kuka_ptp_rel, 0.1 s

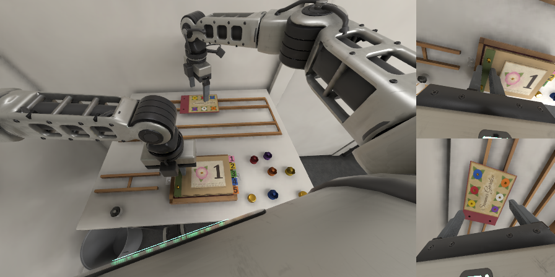R joints 92 16 -101 55 -83 83 -67, 578 -126 862, 0 0 -100, -97 -26 0, 100. L joints 85 18 -97 124 81 -85 92, 276 15 837, 0 0 -100, -24 -97 0, 17. Torso joints 347. Base. Head -17 55. Camera 109 -21 1209, 55 -17 -82, -29 -96 0

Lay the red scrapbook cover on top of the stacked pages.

R: PTP_REL {A1 -0.81, A2 -0.18, A3 -0.20, A4 -0.36, A5 -0.33, A6 -0.75, A7 -0.14}
L: GRIP(9.1)
